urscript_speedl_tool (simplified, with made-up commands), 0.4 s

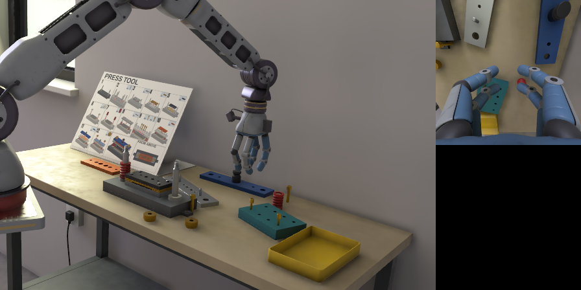R 116 397 1344, 0 100 -1, 62 1 78, 32, tips 18 -24 146, 18 24 147, -18 24 147, -18 -24 146. Camera 1308, 2 25 97, 100 -8 0

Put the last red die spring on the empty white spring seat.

speedl(in_tool([-0.153, 0.095, 0.080, 0.00, 0.00, 0.00]), a=5)
rq_move(191)
set_thumb([0.000, 0.000, 0.000])
set_index([0.000, 0.000, 0.000])
set_middle([0.000, 0.000, 0.000])
set_ring([0.000, 0.000, 0.000])
